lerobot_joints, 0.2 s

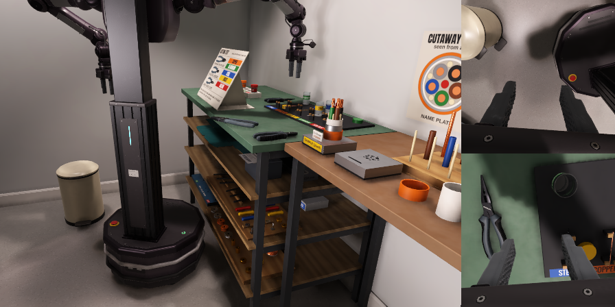R joints 23 100 -45 76 -71 14 130, 311 -661 1004, 0 0 -100, -84 -55 0, 52. L joints -12 93 -36 136 -51 -30 103, 210 310 888, 0 0 -100, -35 -94 0, 50. Torso joints 830. Base. Camera -1350 -654 1187, 92 17 -35, 19 -98 2
{"right_j1.pos": 23.2, "right_j2.pos": 100.0, "right_j3.pos": -45.0, "right_j4.pos": 76.2, "right_j5.pos": -71.0, "right_j6.pos": 13.8, "right_j7.pos": 129.7, "right_grip.pos": 48, "left_j1.pos": -11.8, "left_j2.pos": 92.6, "left_j3.pos": -35.9, "left_j4.pos": 135.5, "left_j5.pos": -50.7, "left_j6.pos": -30.0, "left_j7.pos": 103.4, "left_grip.pos": 45, "t1.pos": 829.5, "forward.pos": 0.0, "left.pos": 0.0, "turn_left.pos": 0.0}

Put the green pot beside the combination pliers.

{"right_j1.pos": 22.6, "right_j2.pos": 94.0, "right_j3.pos": -41.2, "right_j4.pos": 67.3, "right_j5.pos": -74.2, "right_j6.pos": 10.5, "right_j7.pos": 131.9, "right_grip.pos": 48, "left_j1.pos": -8.8, "left_j2.pos": 81.3, "left_j3.pos": -32.9, "left_j4.pos": 133.6, "left_j5.pos": -63.2, "left_j6.pos": -34.4, "left_j7.pos": 99.9, "left_grip.pos": 45, "t1.pos": 829.8, "forward.pos": 0.1, "left.pos": 0.0, "turn_left.pos": 0.0}
